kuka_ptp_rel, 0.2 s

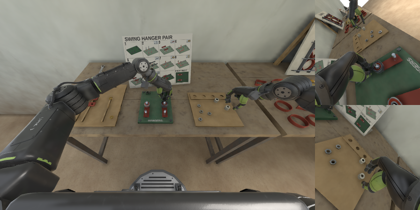R joints 108 85 -112 111 81 -50 14, 456 -392 44, 0 -1 -100, 97 25 0, 32, tips 15 24 124, 24 70 125, 7 71 125, -10 40 66, -21 39 60. L joints 78 19 -77 76 99 -64 -36, 510 -40 32, -1 -3 -100, -4 100 -3, 0, tips 15 -41 124, 23 -53 125, 7 -54 125, -10 -43 56, -22 -42 51. Torso joints 330. Base. Head 0 50. Camera 99 -2 464, 64 0 -77, 0 -100 0

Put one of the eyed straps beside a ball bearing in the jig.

R: GRIP(32.0)
L: PTP_REL {A1 -0.11, A2 -0.01, A3 -0.02, A4 -0.05, A5 -0.05, A6 0.06, A7 -0.08}
